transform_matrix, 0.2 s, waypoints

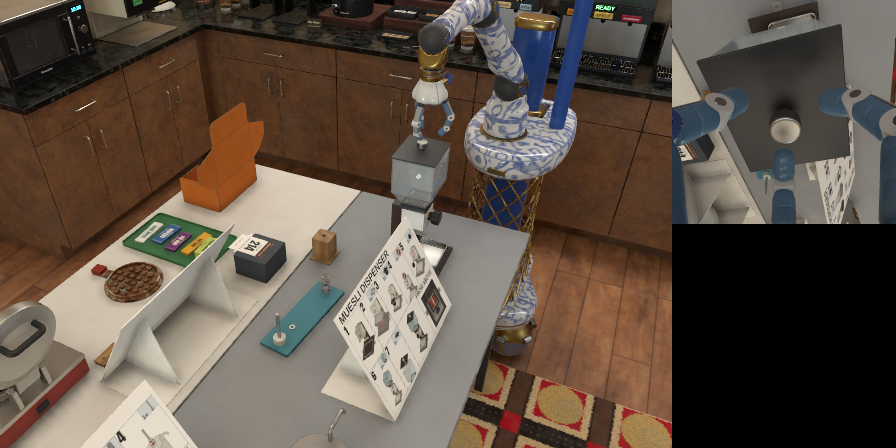R 563 -86 1186, -2 0 -100, 64 77 -1, 56, tips 0 -36 146, 31 18 146, -31 18 146. Base. Camera 1918 429 1924, -69 -41 -59, -50 87 -2
matrix: -0.771 0.636 -0.019 0.563 0.636 0.771 0.002 -0.086 0.016 -0.011 -1.000 1.186; gripper: 0.056; thumb: 0.000 -0.036 0.146; index: 0.031 0.018 0.146; middle: -0.031 0.018 0.146
base: 0.000 0.000 0.000

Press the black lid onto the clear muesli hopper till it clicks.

matrix: -0.771 0.636 -0.022 0.526 0.636 0.771 0.003 -0.080 0.019 -0.012 -1.000 1.188; gripper: 0.059; thumb: 0.000 -0.037 0.146; index: 0.033 0.019 0.146; middle: -0.033 0.019 0.146
